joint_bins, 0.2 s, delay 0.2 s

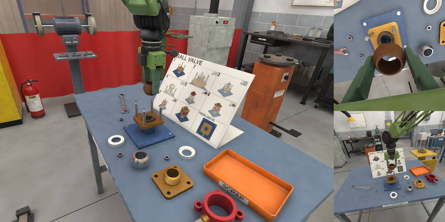R joints -10 42 81 0 57 41, 952 154 199, 0 0 -100, -52 -85 0, 57. Torso joints 588. Base. Camera 394 -186 466, 79 39 -48, 46 -89 5

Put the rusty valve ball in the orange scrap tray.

138 124 135 128 124 133 117 128 128 128 128
